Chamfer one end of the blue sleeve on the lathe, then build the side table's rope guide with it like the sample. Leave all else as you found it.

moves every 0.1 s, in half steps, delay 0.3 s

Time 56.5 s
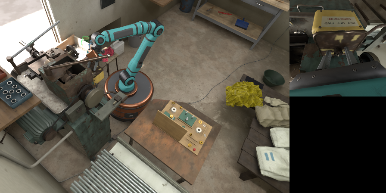C555 R429760483479581445593500464044

R498500501500500500490
R498500501500506500490
R498498501500514500500
R498498501500526500500
R498498501500534500500
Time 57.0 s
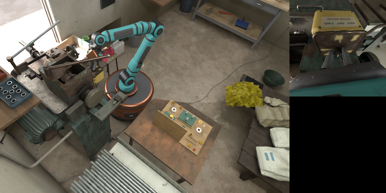C555 R429760483479581445593500464027

R498500501500540500500
R498500501500542500500
R498500501498542501500
R498500501498542501500
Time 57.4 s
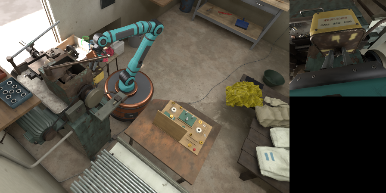C555 R429759483471581450586500450027

R498500501500542500500
R498500501500542500500
R498500501500542500500
R498500501500540500500
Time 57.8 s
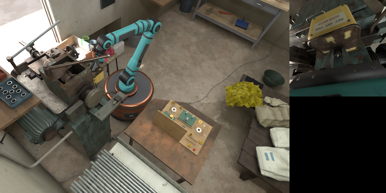C555 R429759483458581459570500429027

R498500501500534500500
R498500501500526500500
R498500501500516500500
hold
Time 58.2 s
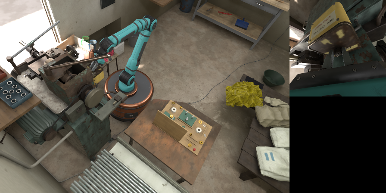C555 R429759483449581471549500413027

hold
hold
R498500501500500500511
hold
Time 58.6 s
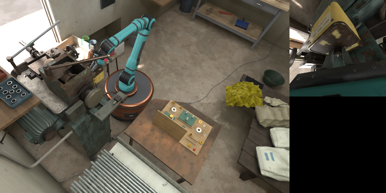C555 R429759483446581476541500409027

hold
hold
R501496502
R512482506
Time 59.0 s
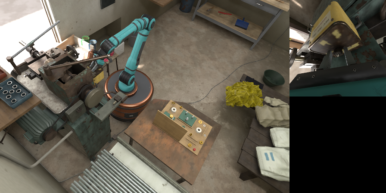C555 R429760483446581476541500409038

R524464514
R528450534498498501500
R523446553498494501500
R506462566497492502500
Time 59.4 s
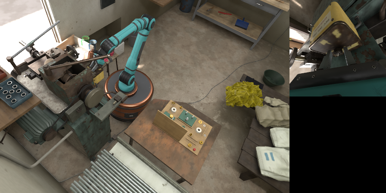C555 R430757484446581476541500409038

R488482570498490504500
R478498570496490505500
R474504568498490504500
R473504564498490504500
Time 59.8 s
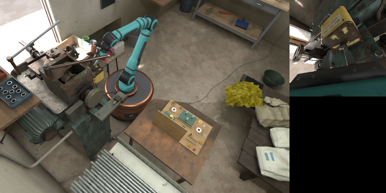C555 R433750492447580473544499410038

R475504560498492504500
R474504558498492504500
R477504558498492504500
R476504557498492504500
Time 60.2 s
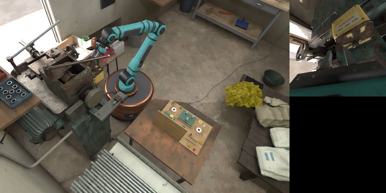C555 R428751506447578468551499414038

R476504557498492504500
R476504557498492504500
R476504557498492504500
R476504557498492504500
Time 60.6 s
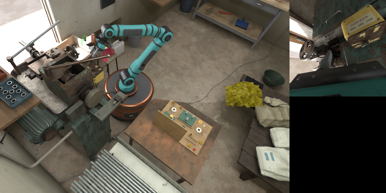C555 R424752515447576464555498416038

R474504558500492503500
R474504558500492503500
R472506559500492503500
R470510563497492502500
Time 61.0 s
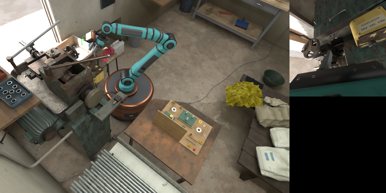C555 R420752525447574459559498419038

R466514567497490502500
R460520569498488504500
R447540569496486505500
R433560564496484505500
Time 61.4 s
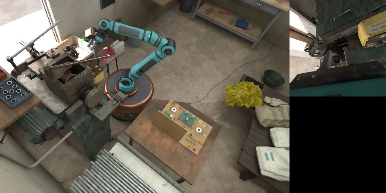C555 R416754535448573455564498423038

R424578556495482506500
R420586547495482506500
R421592541495482506500
R422592537495484506500
